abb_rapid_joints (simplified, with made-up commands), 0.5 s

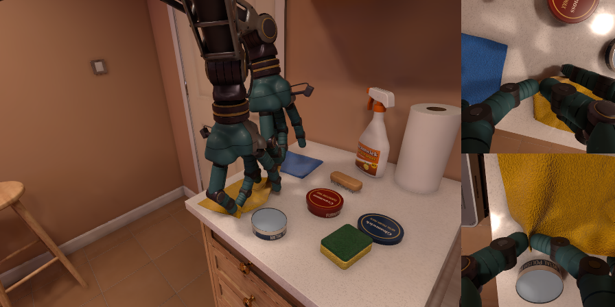R joints -18 59 -1 90 -28 40 36, 708 41 43, 0 0 -100, 100 7 0, 0, tips 0 -28 231, 37 124 232, 0 0 231, -37 124 232. L joints -8 67 -8 53 -1 61 25, 892 49 109, -1 -21 -98, -94 -34 9, 0, tips 0 17 233, 37 -124 232, 0 -11 234, -37 -125 232. Torso joints 230. Camera 356 -381 451, 56 70 -43, 75 -66 -9
T_ROB_R: MoveAbsJ [-17.6,58.9,-1.5,89.7,-28.2,40.5,35.9], v10, fine, tool0;
T_ROB_R: g_MoveTo 0.0;
T_ROB_R: Set_thumb [0.0,-28.1,230.5];
T_ROB_R: Set_index [36.8,123.9,231.8];
T_ROB_R: Set_middle [0.0,0.2,231.2];
T_ROB_R: Set_ring [-36.8,124.4,232.2];
T_ROB_L: MoveAbsJ [-7.8,67.1,-7.8,52.9,-0.7,61.3,25.3], v10, fine, tool0;
T_ROB_L: g_MoveTo 0.0;
T_ROB_L: Set_thumb [0.0,16.5,232.6];
T_ROB_L: Set_index [36.8,-124.4,231.7];
T_ROB_L: Set_middle [0.0,-10.6,234.4];
T_ROB_L: Set_ring [-36.8,-124.5,232.3];
Set_torso [230.2];

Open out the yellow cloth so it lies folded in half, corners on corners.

T_ROB_R: MoveAbsJ [-18.0,57.5,-1.2,89.9,-27.8,41.7,35.7], v40, fine, tool0;
T_ROB_R: Set_thumb [0.0,-18.6,227.0];
T_ROB_R: Set_index [36.9,123.8,231.7];
T_ROB_R: Set_middle [0.0,-12.3,225.1];
T_ROB_R: Set_ring [-36.9,124.4,232.1];
T_ROB_L: MoveAbsJ [-7.9,67.0,-7.8,53.0,-0.7,61.2,25.3], v10, fine, tool0;
T_ROB_L: g_MoveTo 0.5;
T_ROB_L: Set_thumb [0.0,0.4,225.6];
T_ROB_L: Set_index [36.9,-125.1,231.4];
T_ROB_L: Set_middle [0.0,10.6,224.4];
T_ROB_L: Set_ring [-36.9,-124.4,232.4];
